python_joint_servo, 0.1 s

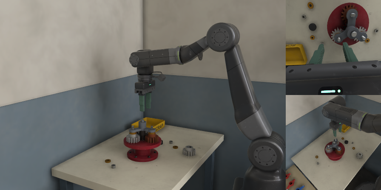R joints 7 31 66 0 83 0, 577 -128 1008, 0 0 -100, 13 99 0, 47. Torso joints 349. Base. Camera 103 1085 1347, 36 -91 -21, -93 -37 -1
arm.servo_j([0.120, 0.534, 1.157, -0.001, 1.449, 0.008])
arm.gripper.move(0.047)
torso.move(0.349)
base.move(0.000, 0.000, 0.000)

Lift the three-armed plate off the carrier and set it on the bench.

arm.servo_j([0.036, 0.499, 1.207, 0.004, 1.435, 0.091])
